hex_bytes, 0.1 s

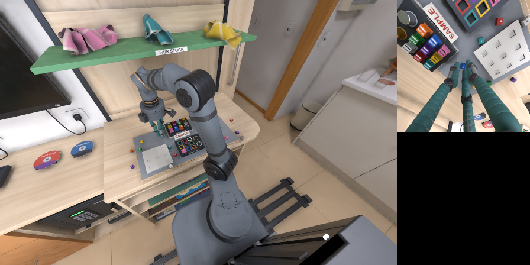R -199 525 465, -1 100 1, 50 1 -87, 18. Base. Head -24 48. Camera 581, 0 74 67, 100 0 0

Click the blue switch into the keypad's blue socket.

8B28E87CB7F98048F2EC2800800800800800
